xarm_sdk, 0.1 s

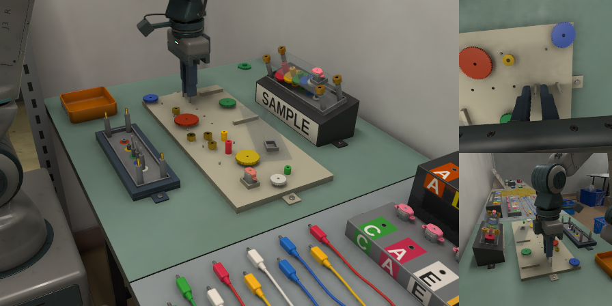R 483 151 865, 0 0 -100, 0 100 0, 13. Camera 112 -695 1275, 41 74 -53, 88 -48 1
arm.set_servo_cartesian([483.1, 150.7, 865.3, -179.9, 0.0, 179.9])
arm.set_gripper_position(102)

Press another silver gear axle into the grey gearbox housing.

arm.set_servo_cartesian([483.3, 150.5, 865.7, -180.2, 0.0, 179.9])
